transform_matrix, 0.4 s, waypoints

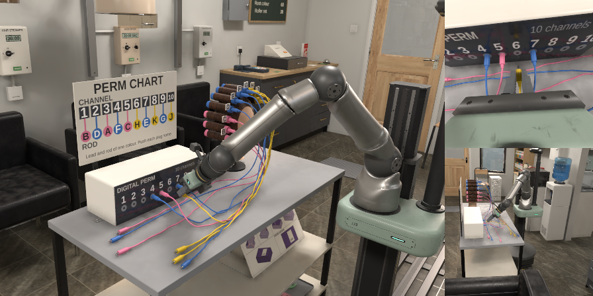R 478 -479 864, 0 -70 -71, -100 -1 0, 12. Base. Camera 1343 374 1429, -74 -59 -32, -64 77 4
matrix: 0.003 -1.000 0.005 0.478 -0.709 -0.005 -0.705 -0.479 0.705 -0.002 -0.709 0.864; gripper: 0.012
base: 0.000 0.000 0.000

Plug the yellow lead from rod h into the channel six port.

matrix: 0.004 -1.000 0.006 0.479 -0.709 -0.007 -0.705 -0.502 0.705 -0.002 -0.709 0.864; gripper: 0.000
